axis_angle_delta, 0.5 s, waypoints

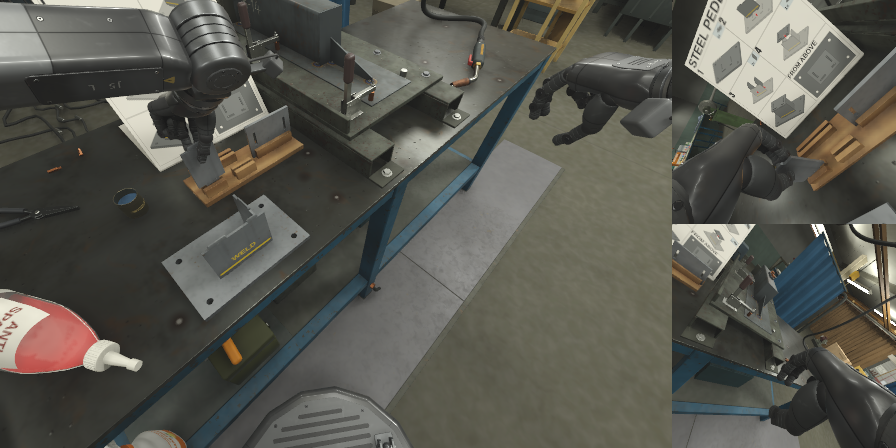R 502 -408 194, 32 -13 -94, 93 24 28, 36, tips 15 21 124, 24 72 125, 6 72 125, -10 40 66, -21 39 59. L 596 160 110, -16 21 -97, -80 -61 0, 0, tips 15 -37 124, 23 -52 125, 7 -51 125, -10 -41 57, -21 -41 52. Base. Head -8 42. Camera 178 -22 453, 56 -10 -82, -14 -99 2

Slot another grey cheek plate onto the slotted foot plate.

right position: -0.1 0.0 0.0; rotation: -0.52 -0.06 0.85 0.2; gripper: 3.7; thumb: 0.0 0.1 0.0; index: 0.0 0.0 0.0; middle: 0.0 -0.1 -0.1; ring: 0.0 0.0 0.0; little: 0.0 0.0 0.0
left position: -2.7 0.0 1.6; rotation: 0.00 0.02 -1.00 16.8; thumb: 0.1 -1.3 -0.4; index: -0.1 0.6 -0.2; middle: -0.1 0.7 -0.4; ring: 0.0 -0.1 -0.1; little: 0.0 0.0 0.0
base: 0.0 0.0 0.0
